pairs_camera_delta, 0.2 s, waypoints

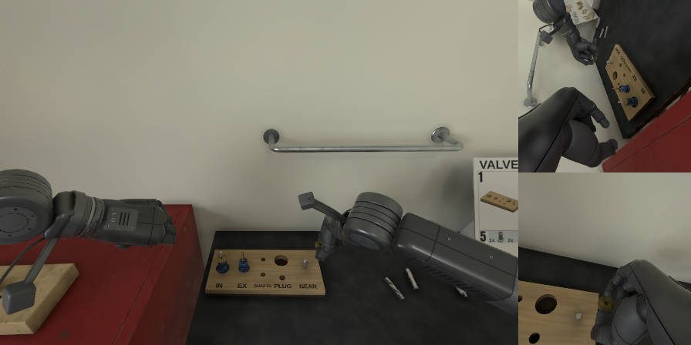R 141 178 560, -27 80 54, 31 -46 84, 10, tips 17 28 106, 18 62 108, 6 44 67, -10 42 60, -22 41 54. L -194 135 460, -2 44 90, -100 5 -5, 9, tips 15 -30 124, 15 -64 126, 7 -44 74, -10 -40 66, -21 -39 60. Base. Head 9 20. Camera 502, -2 -88 -48

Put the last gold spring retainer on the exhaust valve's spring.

R: position x=-16 y=-1 z=-2 rotation rx=-0.2 ry=-6.1 rz=-3.4 grip=-3 thumb thumb_x=-1 thumb_y=+1 thumb_z=+0 index index_x=+0 index_y=-3 index_z=-2 middle middle_x=+0 middle_y=+0 middle_z=+0 little little_x=+0 little_y=+0 little_z=+0 | L: position x=+0 y=+0 z=+0 grip=-1 thumb thumb_x=+0 thumb_y=+0 thumb_z=+0 index index_x=+0 index_y=+0 index_z=-1 middle middle_x=+0 middle_y=+0 middle_z=+0 ring ring_x=+0 ring_y=+0 ring_z=+0 little little_x=+0 little_y=+0 little_z=+0
